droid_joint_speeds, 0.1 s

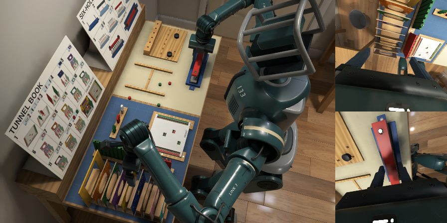R joints 89 82 -96 136 -95 85 -35, 306 -300 884, 0 1 -100, -100 1 0, 37. L joints 111 72 -83 105 -75 114 -144, 384 372 1084, -1 0 -100, 0 -100 0, 110. Torso joints 348. Base. Camera 223 770 2067, 11 -53 -84, -97 -26 4

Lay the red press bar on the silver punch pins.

[0.01, 0.00, 0.01, 0.00, 0.02, 0.01, 0.00, 0.65, 0.00, 0.00, 0.00, 0.00, 0.00, 0.00, 0.00, 0.00, 0.000, 0.000, 0.000, 0.00]
